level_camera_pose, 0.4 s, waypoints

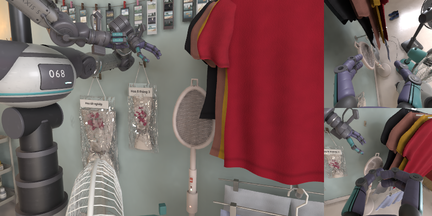R -101 -66 646, 73 15 67, 68 -29 -67, 0, tips 0 4 94, 8 9 74, -8 9 74. L -32 -43 801, 70 65 -28, -58 28 -77, 54, tips 0 34 96, 8 -31 97, -8 -31 97. Camera 1025, 0 17 99, 100 0 0
R475484411573515567568471433000t500500500i500500500m500500500 L492489450570565472442528423054t500500500i500500500m500500500

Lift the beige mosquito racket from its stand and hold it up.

R473492416569523569572476435000t500496503i500499498m500499498 L494499442559577475427537443032t500493500i500510499m500510499
